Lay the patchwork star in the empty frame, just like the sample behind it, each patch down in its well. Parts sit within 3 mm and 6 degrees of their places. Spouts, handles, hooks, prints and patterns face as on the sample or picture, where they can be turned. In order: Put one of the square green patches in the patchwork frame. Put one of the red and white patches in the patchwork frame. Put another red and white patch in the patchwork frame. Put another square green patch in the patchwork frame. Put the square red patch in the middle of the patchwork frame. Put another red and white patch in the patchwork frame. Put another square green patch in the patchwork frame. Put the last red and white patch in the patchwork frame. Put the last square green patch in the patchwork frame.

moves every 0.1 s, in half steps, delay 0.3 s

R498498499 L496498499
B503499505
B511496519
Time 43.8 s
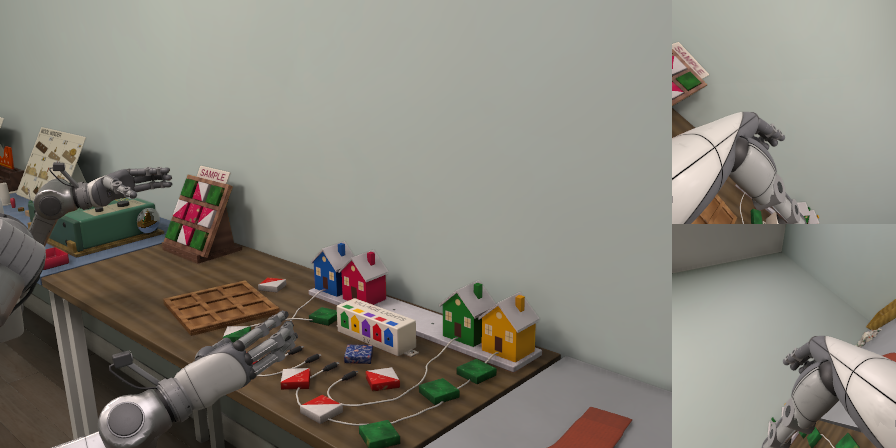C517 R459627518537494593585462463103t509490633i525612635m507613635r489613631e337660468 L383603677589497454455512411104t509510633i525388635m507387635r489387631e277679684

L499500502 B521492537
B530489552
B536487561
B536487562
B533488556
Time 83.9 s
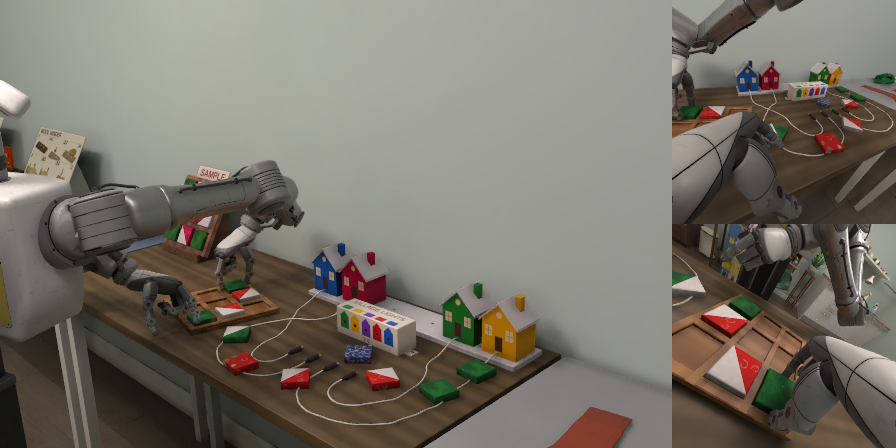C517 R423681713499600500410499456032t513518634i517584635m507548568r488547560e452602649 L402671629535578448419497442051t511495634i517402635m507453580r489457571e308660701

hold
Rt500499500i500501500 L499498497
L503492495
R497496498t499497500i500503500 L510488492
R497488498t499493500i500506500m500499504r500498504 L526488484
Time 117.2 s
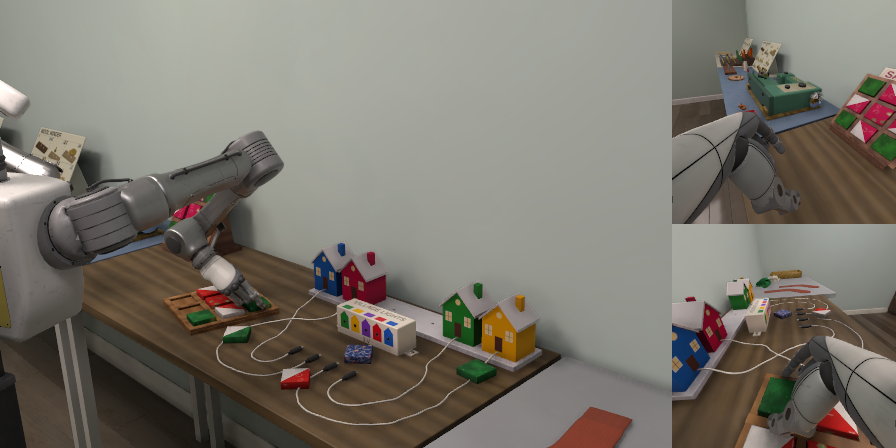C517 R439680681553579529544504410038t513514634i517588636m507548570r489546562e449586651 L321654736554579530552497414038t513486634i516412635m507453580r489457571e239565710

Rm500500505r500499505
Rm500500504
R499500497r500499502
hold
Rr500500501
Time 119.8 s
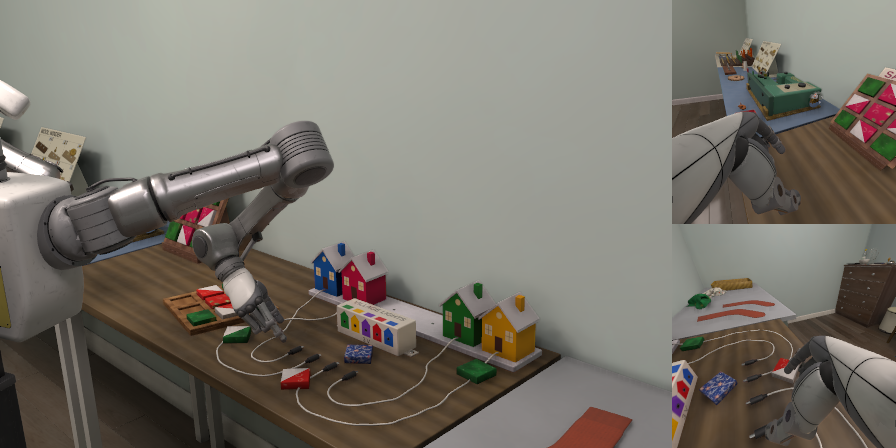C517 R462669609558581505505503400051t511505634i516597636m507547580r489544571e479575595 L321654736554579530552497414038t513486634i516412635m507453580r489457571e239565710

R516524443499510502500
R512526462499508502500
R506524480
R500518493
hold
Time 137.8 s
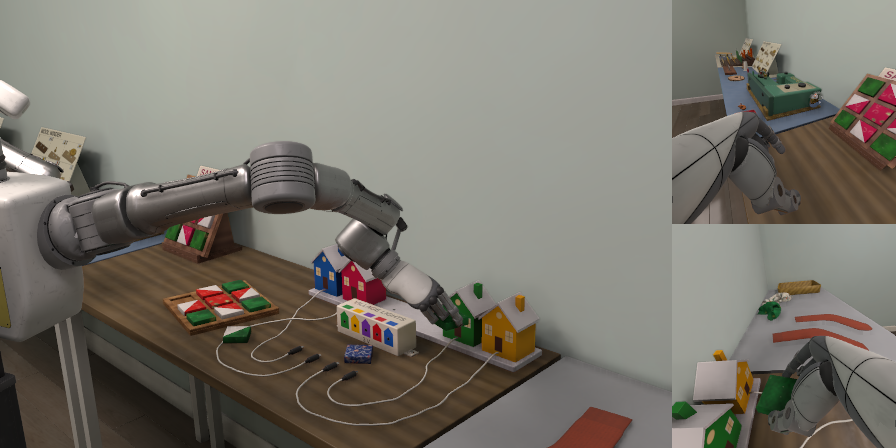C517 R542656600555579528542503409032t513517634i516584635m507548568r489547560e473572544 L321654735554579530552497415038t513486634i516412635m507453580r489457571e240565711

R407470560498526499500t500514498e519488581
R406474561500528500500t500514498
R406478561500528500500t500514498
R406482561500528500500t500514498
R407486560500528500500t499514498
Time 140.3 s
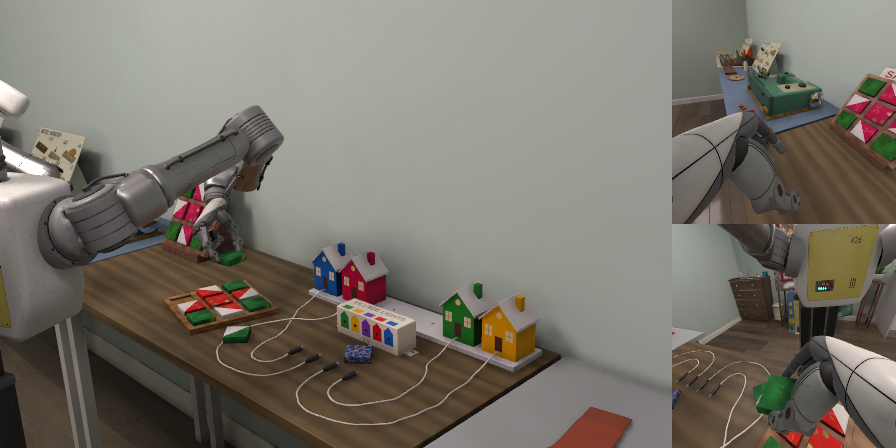C517 R421649677545578458429503429033t513517634i516584635m507548568r489547560e447575650 L321654736554579530552497415038t513486634i516412635m507453580r489457571e239565710

R417550552503526499500t498514498
R423556548503524499500t498514498
R434564539502520501500t498514498
R447568531502516501500t498514498
R465566519503512499500t498514498i502485498
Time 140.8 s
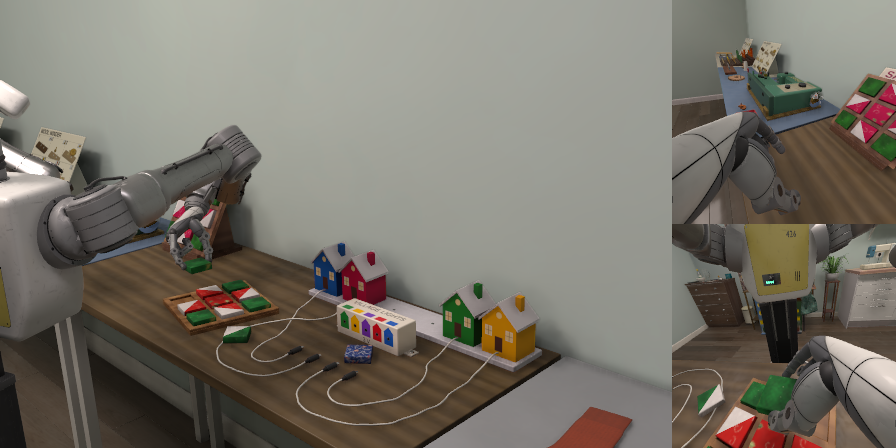C517 R399660691535578448415503447033t513517634i516584635m507548568r489547560e433589662 L321654736554579530552497415038t513486634i516412635m507453580r489457571e239565710

R482560509t498514498
R493546500t498514498
R497532498t498514498i501486498
R499516497t498514498
Rt498514498
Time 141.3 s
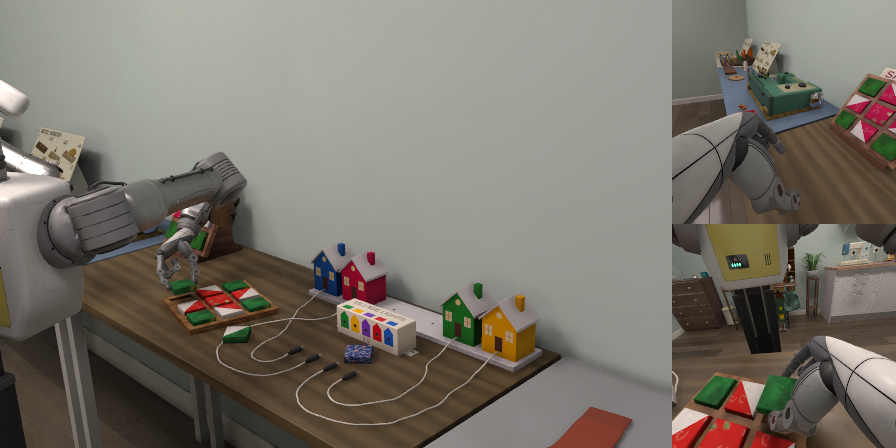C517 R391675696530578445411503455033t513517634i517584635m507548568r489547560e425602667 L321654736554579530552497415038t513486634i516412635m507453580r489457571e239565710

Rt498514498
Rt498514498
Rt498514498
Rt498514498
R501500496t498514498
R502500494t498514498
Rt498514498
Rt498514498
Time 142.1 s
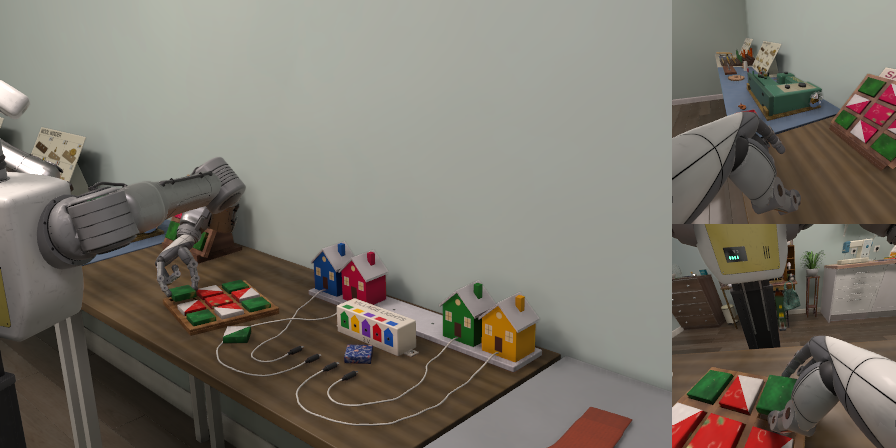C517 R391678697530579446411503455033t513517634i517584635m507548568r489547560e425604667 L321654736554579530552497414038t513486634i516412635m507453580r489457571e239565710

R502498497t498514498
Rt498514498
R502500497500502500500t498514498
R499506497t498514498
R499512497t498514498
R499514497t498514498
R501510498t498514498
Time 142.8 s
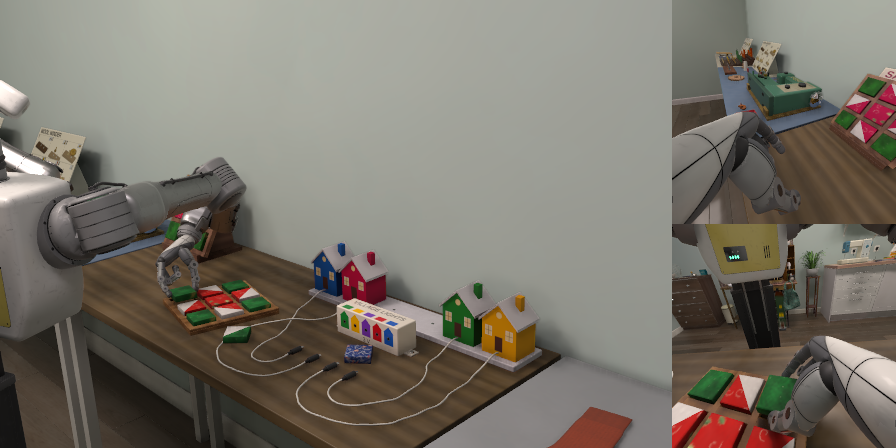C517 R391678696530578446411503455033t513517634i517584635m507548568r489547560e425604666 L321654736554579530552497414038t513486634i516412635m507453580r489457571e239565710

R502506497t498514498
R501502496t498514498
Rt498514498
Rt498514498
Rt498514498
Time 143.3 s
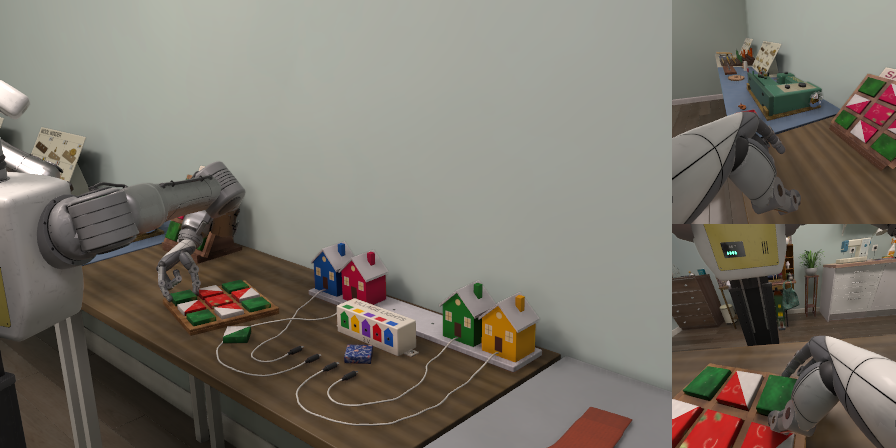C517 R391681696530578446410503456033t513517634i517584635m507548568r489547560e424607666 L321654736554579530552497414038t513486634i516412635m507453580r489457571e239565710

Rt498514498
Rt499509499i501491499
Rt500501500i500499500
Rt500499500i500501500
R498498496
R496498495t500499500i500501500
hold
Rt500498500i500502500
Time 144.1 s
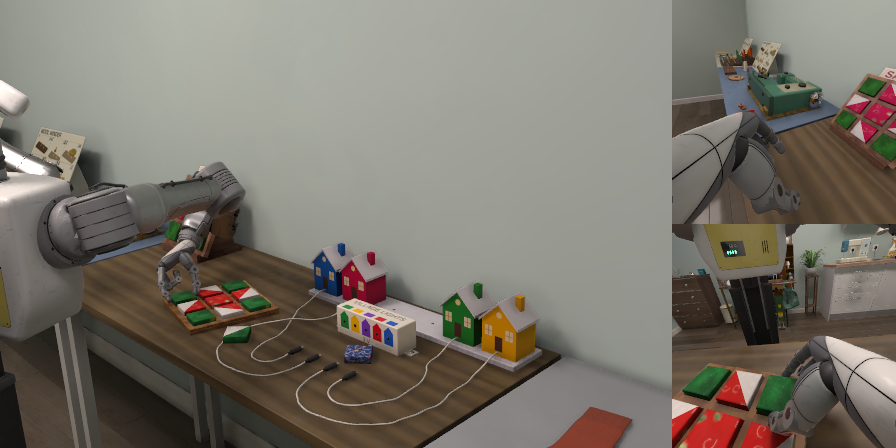C517 R391681696530578446411503456035t513515634i517586636m507548568r489547560e424607667 L321654736554579530552497414038t513486634i516412635m507453580r489457571e239565710

R501496496
R502494497
R501490498
R501484498i500501500m500500501r500499501
R501476496t500501500m500499504r500499503
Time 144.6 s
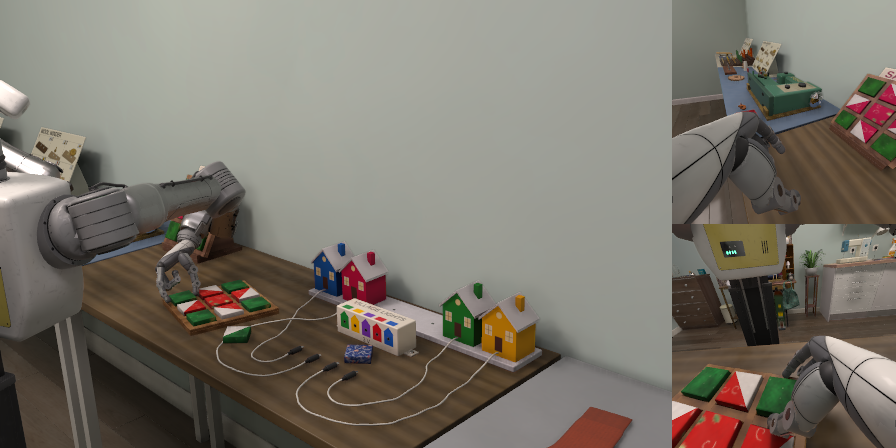C517 R390681696530578446411503455038t512513634i517587636m507548568r489547560e424606666 L321654736554579530552497414038t513486634i516412635m507453580r489457571e239565710

R501472496t500501500m500499507r500499506
R501474496m500499508r500499506
R507474493i499500500m500500506r500499506
R517472483499498502500m500500505r500498505
R532468471499494502500
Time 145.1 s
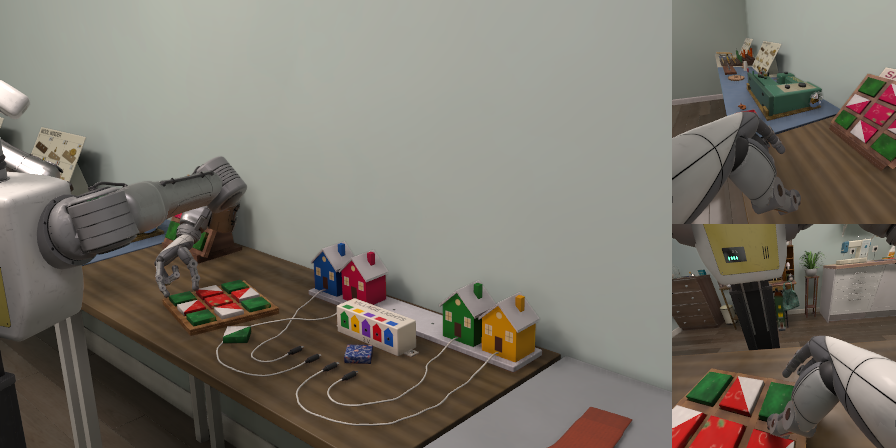C517 R390676696530579446411503456037t513514634i517588635m507547573r489546565e426602666 L321654736554579530552497414038t513486634i516412635m507453580r489457571e239565710

R547468457500488500500r500499502
R559468446500484500500
R571472437500482500500e554456464
R577474432500482500500e553456462
R579476428498482499500e554462457
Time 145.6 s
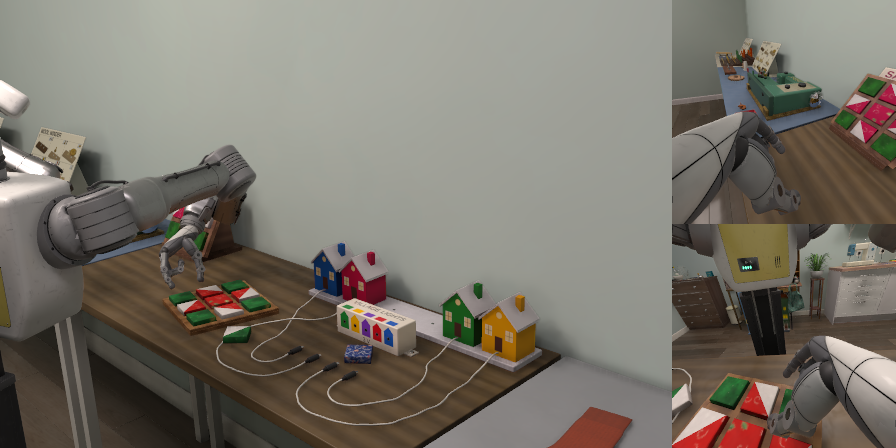C517 R398669689533579448414503450037t513514634i516588635m507547580r489543571e436593661 L321654736554579530552497414038t513486634i516412635m507453580r489457571e239565710

R581478429497482501500e551466455
R580480431499480502500
R581482429500480500500
R579484428498480499500
R580486427498482499500
